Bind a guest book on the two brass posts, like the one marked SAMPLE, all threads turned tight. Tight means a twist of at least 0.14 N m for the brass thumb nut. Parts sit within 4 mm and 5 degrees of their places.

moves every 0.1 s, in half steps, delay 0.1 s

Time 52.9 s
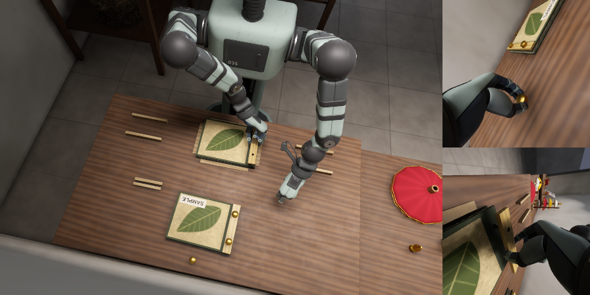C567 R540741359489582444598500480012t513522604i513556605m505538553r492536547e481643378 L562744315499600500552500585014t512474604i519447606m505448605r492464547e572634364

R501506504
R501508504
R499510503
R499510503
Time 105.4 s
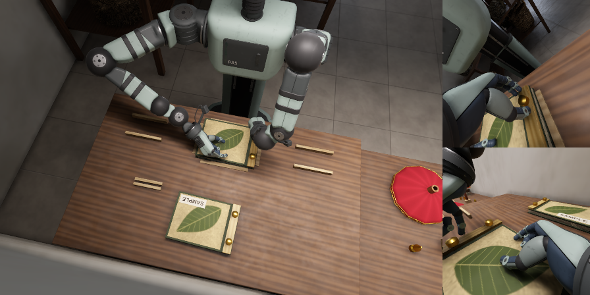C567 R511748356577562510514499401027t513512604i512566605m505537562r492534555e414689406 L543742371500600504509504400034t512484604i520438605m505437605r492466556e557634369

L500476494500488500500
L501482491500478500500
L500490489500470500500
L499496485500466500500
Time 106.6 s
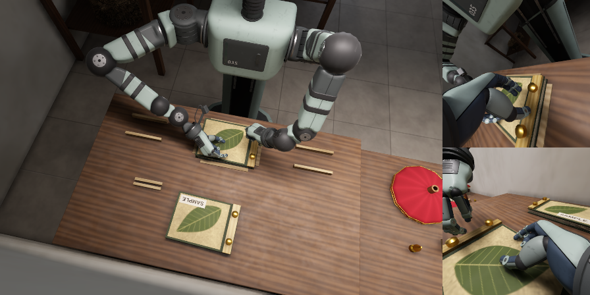C567 R511748356577563510514499401027t513512604i513567605m505537562r492534555e414689406 L541739362499600503571503429034t512484604i520438605m505437605r492466556e576631365

L499500485500464500500
L497500484500464500500
L497500484500464500500
L497500486500464500500
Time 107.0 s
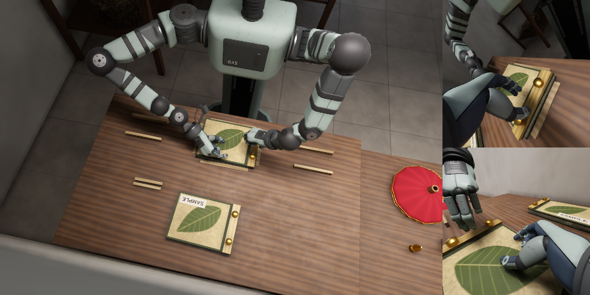C567 R511748356577563510514499401027t513512604i512567605m505537562r492534555e414689406 L540739358498600503587503451034t512484604i520438605m505437605r492466556e581631365

Ri500500501 L499500485497464499500
L499500485497466499500
L497498486500466500500
L497498484500464500500
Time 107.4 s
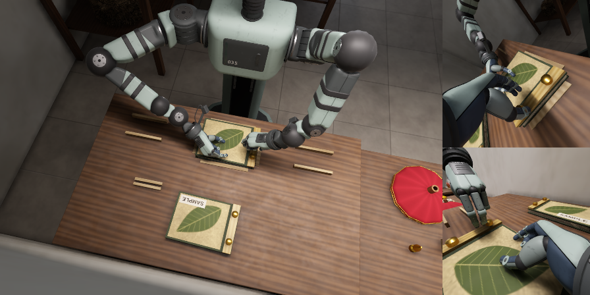C567 R511748356577563510514499401027t513512604i513566606m505537562r492534555e414689406 L539739355498600502597502476034t512484604i520438605m505437605r492466556e584630366

L497500486500464500500
L497500486500464500500
L497500486500466500500
Ri499500499 L497500486499468498500
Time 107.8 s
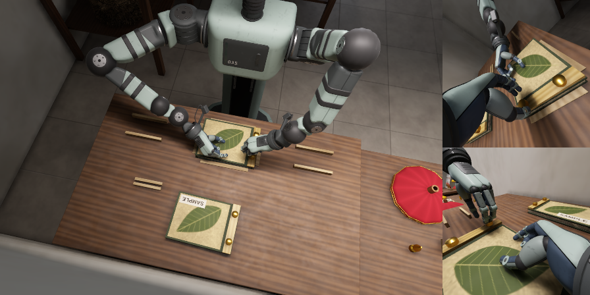C567 R511748356577563510514499401027t513512604i513566606m505537562r492534555e414689406 L539739352498600502600502503034t512484604i520438605m505437605r492466556e585629367

Rt492500500 L497500486497470499500
L499500492498476501500
L501500496500486500500
L501500497500492500500
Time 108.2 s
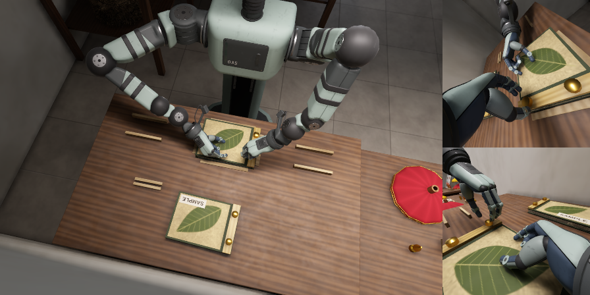C567 R511748356577563510514499401027t513512605i512566605m505537562r492534555e414689406 L538739349499600501598501521034t512484604i520438605m505437605r492466556e584628368

hold
hold
L501508502t500499500i500501500m500502500
Rt492500499 L501518502t500496500i500503500
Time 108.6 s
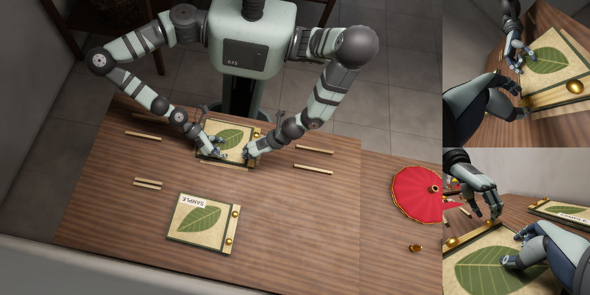C567 R511748356577563510514499401026t513512605i512566605m505537562r492534555e414689406 L538740349499600501597501522034t512484604i520438605m505437605r492466556e583629367

L500520500t500499500i500501500m500501500
L501520502t500495499i500503499m500503499
L496514508t500501500i500499500m501500500
L489508512i500499500m500499500
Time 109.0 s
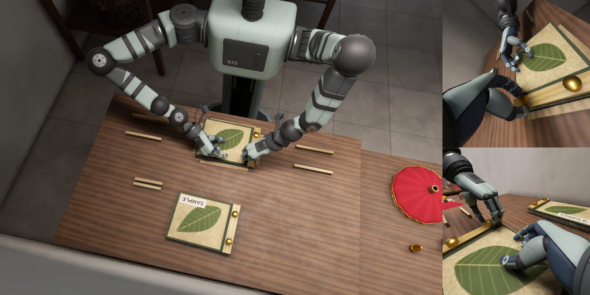C567 R511748356577563510514499401027t513512605i512566605m505537562r492534555e414689406 L538744350499600501597501522027t513480604i520440605m505440605r492466556e582632364

Ri500500501 L478502514m500499501
L471500513
L481500494
L498500471
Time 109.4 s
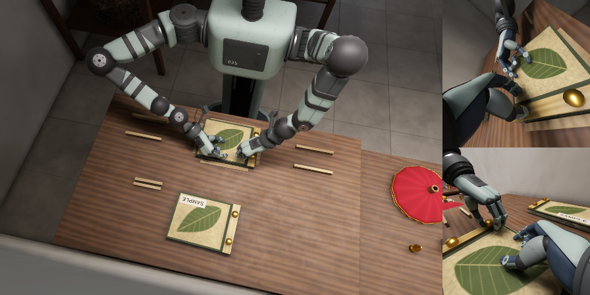C567 R511748356577563510514499401026t513513605i513566606m505537562r492534555e414689406 L533744351499600501598501522032t514484604i520439605m505439606r492466556e578632364

L511500460
L522500460t493497500
Rt493498499 L546498475
Ri500500499 L561498499t489492499
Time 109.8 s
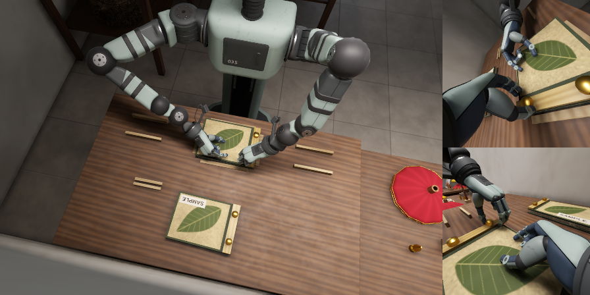C567 R511748356577562510514499401026t513512604i513566606m505537562r492534555e414689406 L538744345499600501597501523033t514485605i520439605m505439606r492466556e583633363

L545500526t497497500
L513500538t500499500
L495500544t502501500i500505499
Rt492501500 L481500543i501509499
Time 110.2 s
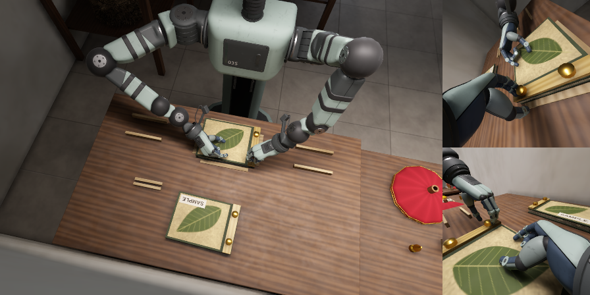C567 R511748356577562510514499401028t514511604i513565605m505537562r492534555e414689406 L542744350498600500597502523035t511482604i519432606m505436606r492466556e587632364

Ri499502500 L458500526i501510499m501503499
Rt492502499 L441500500i500504500m501506498
Rt492501499i499501500 L457500475i500500501m500502499
L487500464
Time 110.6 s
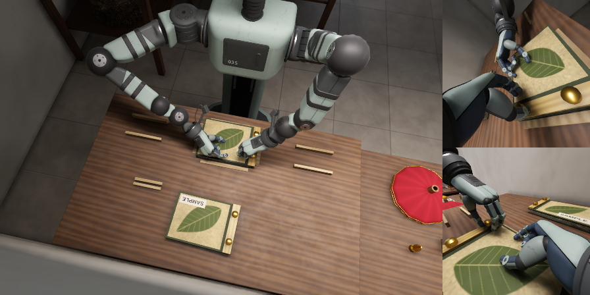C567 R511748356577563510514499401027t514513604i513567605m505537562r492534555e414689406 L533744351499600501597500522032t514485604i520441605m505439605r492466556e578632364

Rt492500500 L509500461i500498500
L522500460t494495500
L546500475t492494500
Ri499499501 L561498499t491491499
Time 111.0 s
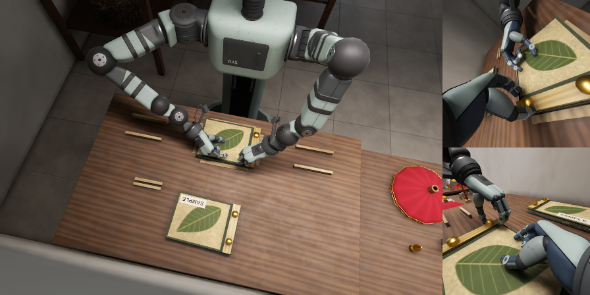C567 R511748356577562510514499401026t513513604i512567605m505537562r492534555e414689406 L538745345499600501597501523033t515485605i520439605m505439605r492466556e583633363

L545498526t496496499
L514498540t499500500
Ri499501500 L493500545i500504500
L481500543i501509499
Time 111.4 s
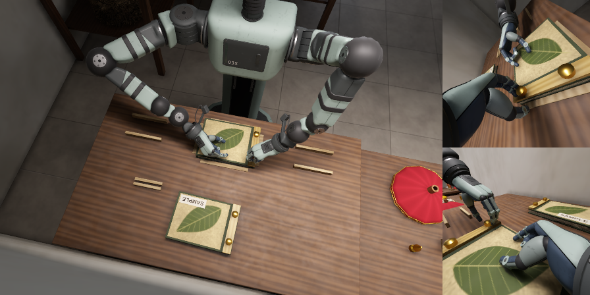C567 R511748356577562510514499401027t513511605i513565606m505537562r492534555e414689406 L542744350498600500597502523035t512482604i520433606m504436606r492466556e586632364

L460500525i500509499
Ri499502499 L442500497i500503500m501505499
L457500475i500500501
L486502467i500498500
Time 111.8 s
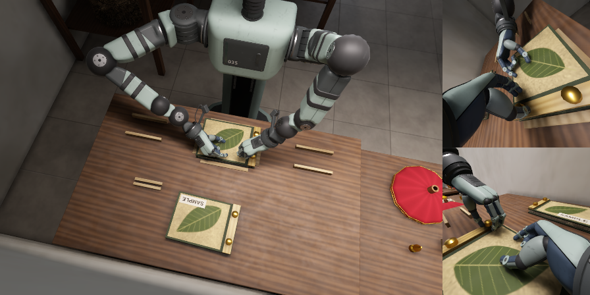C567 R511748356577562510514499401026t513513605i512567605m505537562r492534555e414689406 L533744351499600502597500522033t514485605i520440605m505439605r492466556e578632364

L507500461i500499500m500499500
L522500460t494495499m500499500
L546500475t489493499
L563498497t491491499
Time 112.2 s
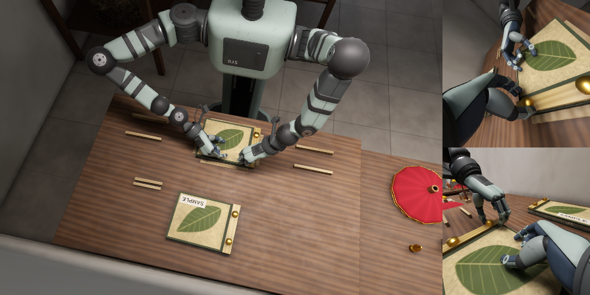C567 R511748356577562510514499401026t513513605i512567605m505537562r492534555e414689406 L538745345499600501597501523033t514485605i520439605m505438605r492466556e582633363

Rt492499499i500500501 L546500509t497497500
L518498509t501500500
L504500505
Lt501501500i500505499
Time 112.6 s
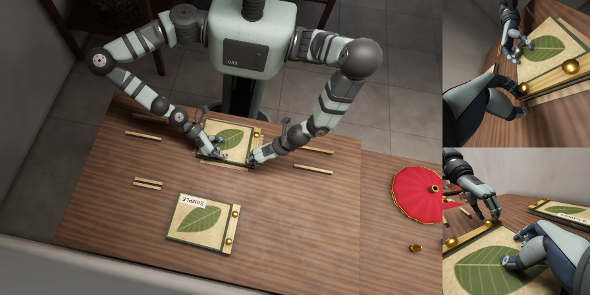C567 R511748356577562510514499401026t513512604i513566606m505537562r492534555e414689406 L543744346498600501597501522033t512482604i520435606m505438605r492466556e587633363

L502500506i500506499
L503500520i500507499
L500500536
L492500543i501508499
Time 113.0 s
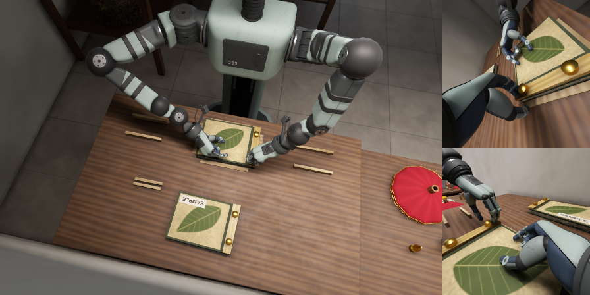C567 R511748356577562510514499401027t513511604i513565606m505537562r492534555e414689406 L543744348498600500597502523034t512482604i519432606m505438605r492466556e587632364

L484500544i501512499
L462502524i500512498
L442500497i500503499m501506499
Ri499502500 L455500476i500497500m500503500
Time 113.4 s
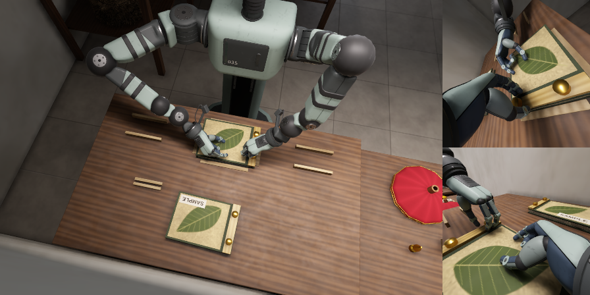C567 R511748356577563510514499401027t513512604i513566606m505537562r492534555e414689406 L535744353499600501597501522028t512482604i520445604m505438605r492466556e579632364

Ri500501499 L487500464i500495501m500501500
L509500459i500496501
L522500460t494495500
L546500475
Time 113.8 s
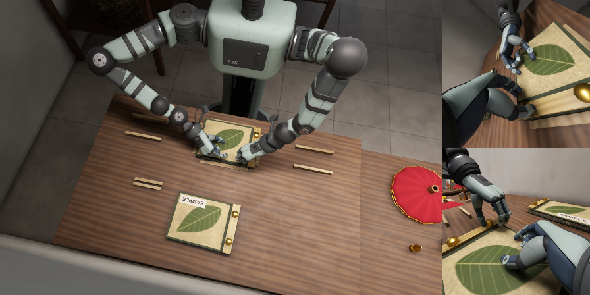C567 R511748356577563510514499401025t513514604i513567605m505537562r492534555e414689406 L535745346499600502597500523037t520489605i520440605m505439605r492466556e580633363

Rt493498500i500499500 L561500499t491491499
L545500526500502500500t497496499
L514498540t499500500
Ri499501501 L495500544t501501500
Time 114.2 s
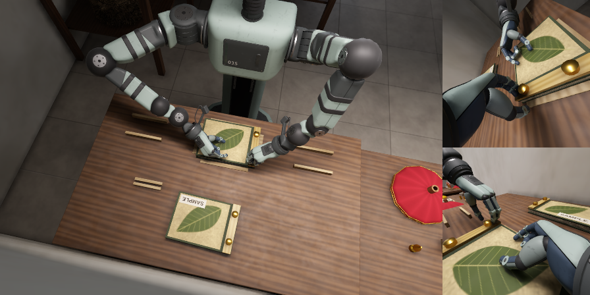C567 R511748356577563511514500401027t514511604i513566605m505537562r492534555e414689406 L543745348498600501597501522033t512481604i519432606m505439605r492466556e587632364

Rt492501500 L484500544i501508499
L460500525i500509499
L440500498i500503500m501505499
L455500476i500500501
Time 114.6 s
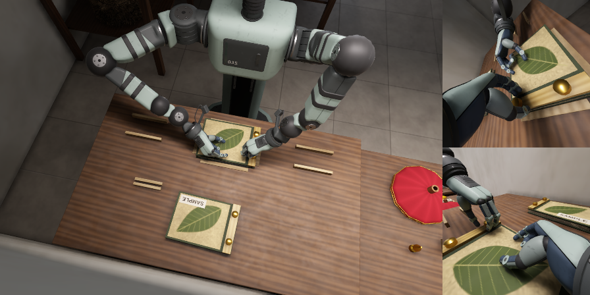C567 R511748356577563510514499401026t513513605i513567606m505537562r492534555e414689406 L535744353499600501598501522030t513482604i520441605m505439605r492466556e579632364

L487500464i500498500
Rt492499499 L509500461t497498500i500499500
L522500460t493496500
L548500474t491495500
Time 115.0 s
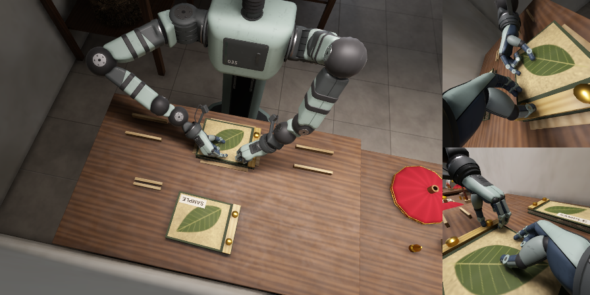C567 R511748356577563510514499401025t513514605i512567606m505537562r492534555e414689406 L535745347500600502598500522037t523489605i520439605m506439605r492466556e580633363

Ri500499499 L564498496t489491499
Rt493498499i500499499 L545500526t495495499
Rt492499499 L514498540t498499500
L495500544t500501500
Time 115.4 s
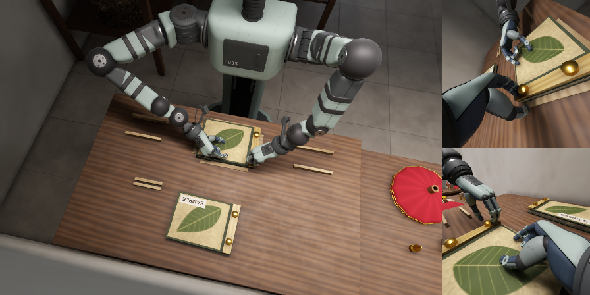C567 R511748356577562511514499401027t514511604i513565605m505537562r492534555e414689406 L543745348498600501597501522033t511481604i519432606m506439605r492466556e586632364

Ri499501500 L483500542i501509499
L460500525i500509499e451498500
L441500500i500503500
Rt492500500 L455500476i500499500
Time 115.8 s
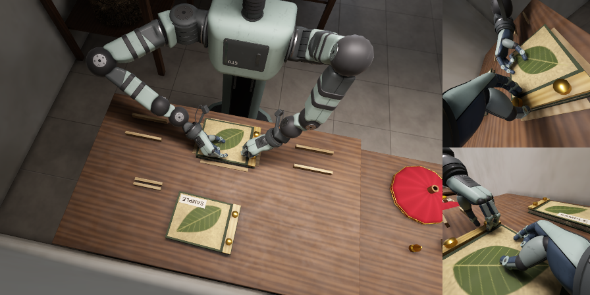C567 R511748356577563510514499401027t513512604i512566605m505537562r492534555e414689406 L535744352499600501598501522030t512482604i520441605m505439605r492466556e578632364

Ri500501501 L487500464
L509500461
L522500460t493495500
Ri500499500 L546500475
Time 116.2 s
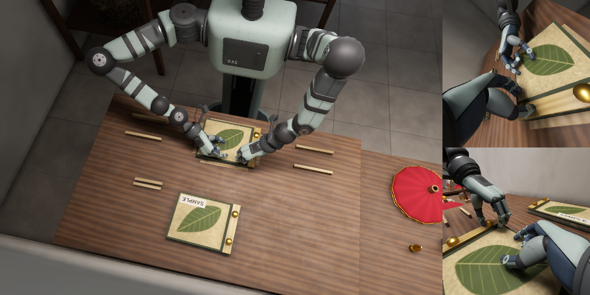C567 R511748356577563510514499401025t513514605i512567606m505537562r492534555e414689406 L535745347500600502598500522038t522489605i520439605m506439605r492466556e578633363

L563500497t488491499
Rt492498499 L545500526t497496499
L514498540t500500499
L495500544t502501500i500504500
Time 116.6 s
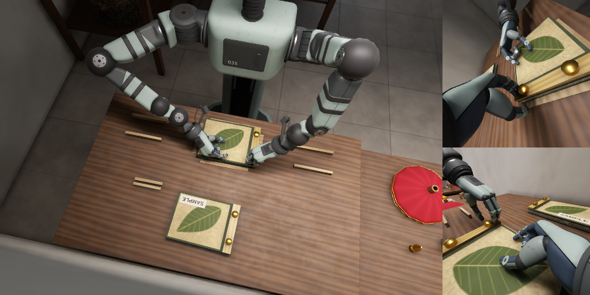C567 R511748356577562511514499401027t513511604i513565606m505537562r492534555e414689406 L543745348498600501597501522033t511481604i519432606m506439605r492466556e585632364

L483500542i501509499
L460500525i500509499
Ri499502500 L442500497i500503500
L457500475i500499500
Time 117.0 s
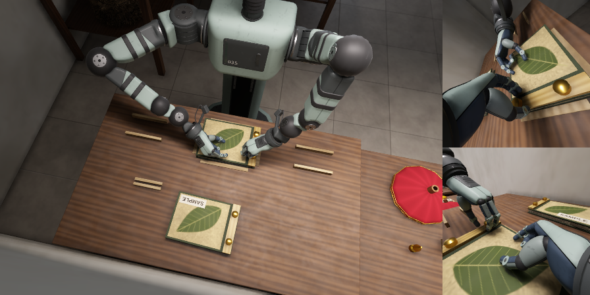C567 R511748356577563510514499401027t513512604i513566606m505537562r492534555e414689406 L535745352499600501598501522030t512482604i520441605m505439605r492466556e578632364

Ri499501499 L486500467
L507498461
L522500460t494495499
L546500473t492494500
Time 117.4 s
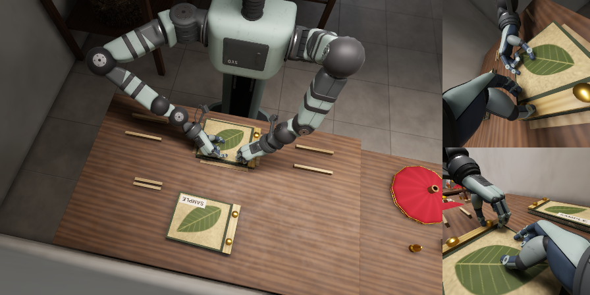C567 R511748356577563510514499401026t513514604i512568605m505537562r492534555e414689406 L535745346500600502598500522037t521489605i520439605m506439605r492466556e578633363

Rt493498500i500499500 L562498495t491491499
L546500511t496496500
Lt498500500
L504500505t500501500
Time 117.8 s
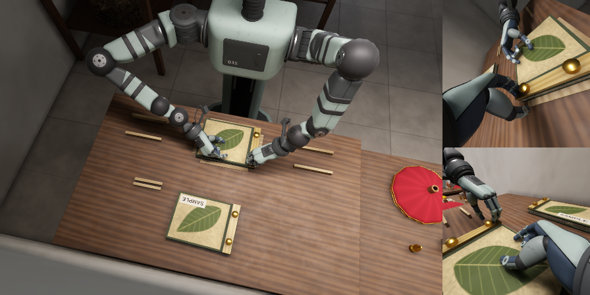C567 R511748356577563510514499401027t513512604i512566605m505537562r492534555e414689406 L543745346499600501598501522031t511481604i520435605m506439605r492466556e585633363

Ri499500501 Li500505500
L503500508
L501500521i500506500
L499500534i500507499
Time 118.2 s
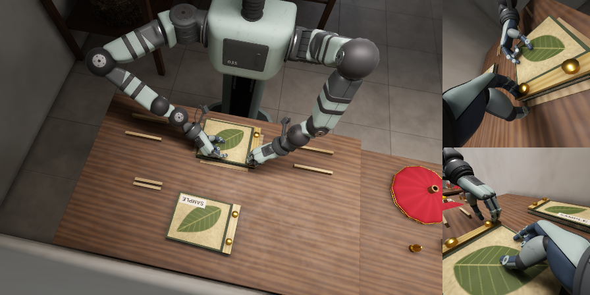C567 R511748356577562510514499401027t513512605i513565606m505537562r492534555e414689406 L543745347499600501597501522032t512482604i519435606m506439605r492466556e585633363

L492500543i500508499
Ri499502500 L484500544i501511499
Ri499503500 L462500524i500511499
L442500497i500503499
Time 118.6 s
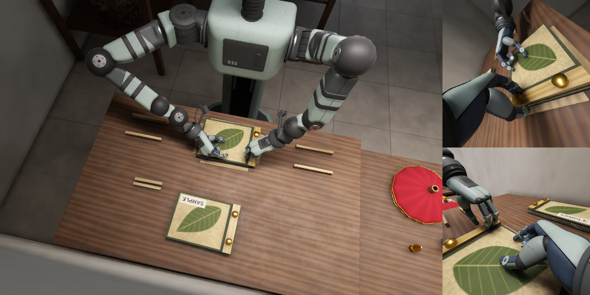C567 R511748356577563510514499401026t513512605i512566606m505537562r492534555e414689406 L538745353499600501598501522029t512482604i520443605m505438605r492466556e581632364

L457500475i500497500
Ri500502500 L487500464
L507500459i500496501
L522500460
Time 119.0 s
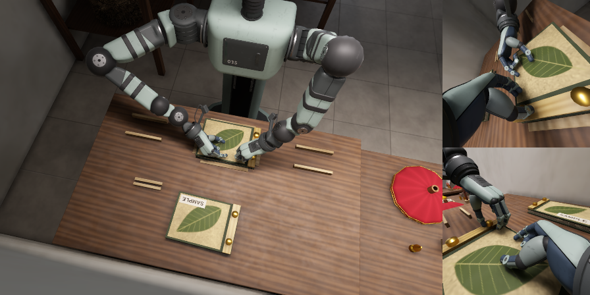C567 R511748356577563510514499401026t513514604i512567606m505537562r492534555e414689406 L534745348499600503598500522035t523487605i520440605m506439605r492466556e577633363

L546500475t489494500
Rt493497500 L561500499498500501500t488490499
Ri500500499 L545500526t496496500
L516498539t500499500
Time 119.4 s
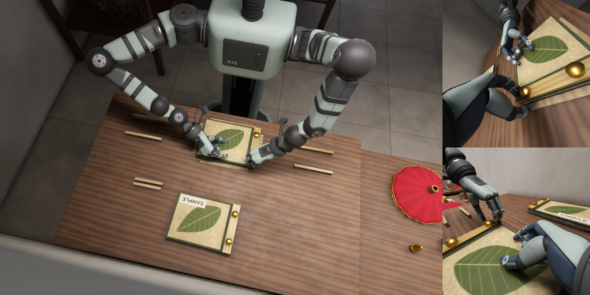C567 R511748356577562510514499401027t514512605i513566605m505537562r492534555e414689406 L543745347499600501597501522031t511481604i520435606m506439605r492466556e585633363

L496500544t502501500
Rt492500499i499501500 L483500542i501509499
L459500523t501501500i500509499
Rt497504499i500497500 L442500497i500503499
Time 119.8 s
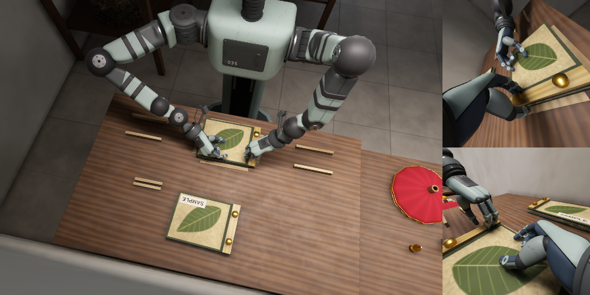C567 R511748356577563510514499401027t514512604i512567605m505537562r492534555e414689406 L537745353499600501597500522030t513482604i520441605m505438605r492466556e580632364

Rt499509499i501491500m500500498r500500498 L458500477i500499500
Rt499513498i501486498m500500497 L488500466
Rt499511499i500489499r500500497 L507500461
Rt499504500i500496500m500500497 L520500461t494494499
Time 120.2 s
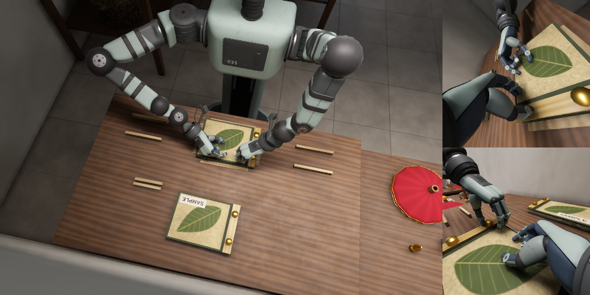C567 R511748356577563510514499401013t515521603i514557604m505537559r491534554e414689406 L534745348500600502598500522036t523488605i520439605m506439605r492466556e577633364

Rt498498501i499503501m500500497r500500498 L546500475t489493499
Rt498495501i499505501r500500498 L563500497t488490499
Rt498494501i499507501 L545500526t496496500
Ri499508501r500501499 L516498539t500500501
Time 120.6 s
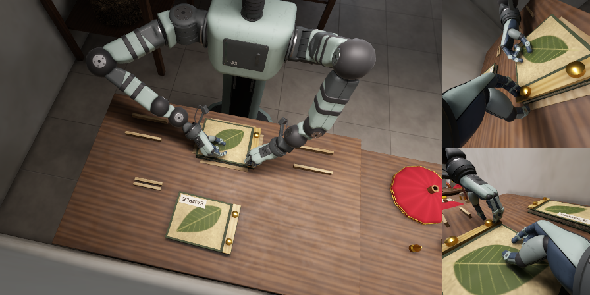C567 R511748356577563510514499401014t515520604i514556604m505537557r491534551e414689406 L543745347499600501597501522031t511481604i520435606m506439605r492466556e585633363

Rt497495500m500500501r500501500 L495500544
Ri499507501m500500502r500500501 L483500542i501509499
Rm500500503r500500502 L460500525t501501500i500509499
Rt498496500i499506501 L441500500i500503500
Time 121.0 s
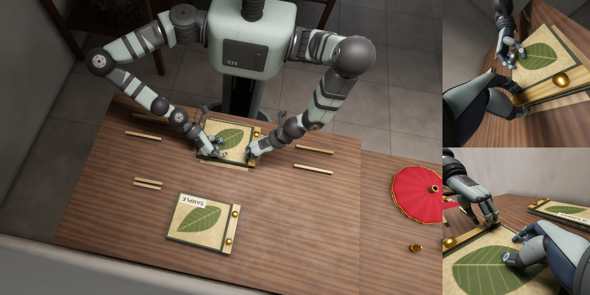C567 R511748356577563510514499401019t515517604i514560605m505537558r491534552e414689406 L538745353499600501597500522031t512482605i520440605m505438605r492466556e580632364

Rt498496500m500500502r500500502 L457500475i500499500
L488500466
Rm500500501 L509500461
Rm500500501 L522500460t494494499
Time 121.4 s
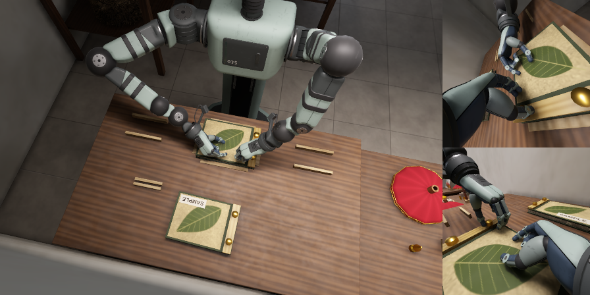C567 R511748356577563510514499401022t515515604i514563605m505537560r491534553e414689406 L534745348500600502598500522036t523488605i520439605m506439605r492466556e577633364

Rr500500501 L546500475t491493499e528504496
Ri499502500 L562500495t490490499
L548500509t496496499
Lt498500500
